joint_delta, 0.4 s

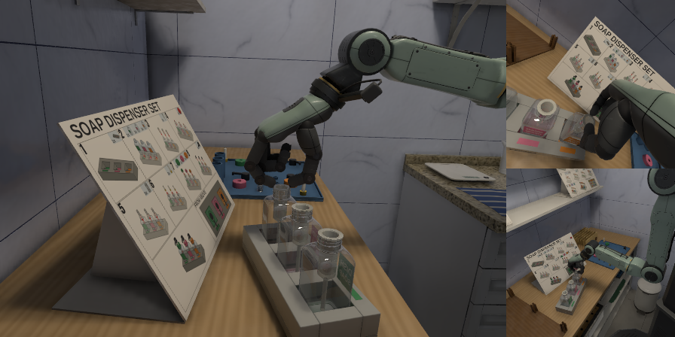R joints -24 -9 109 -1 -63 1, 472 198 135, 0 0 -100, 92 40 0, 9, tips 22 36 129, 24 75 131, 8 53 87, -13 48 78. Torso joints 834. Base. Camera 295 766 341, 36 -89 -28, -92 -39 4

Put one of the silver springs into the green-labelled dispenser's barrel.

R522506545511449482504t500497500i500504500m500500503r500500501 B500500500
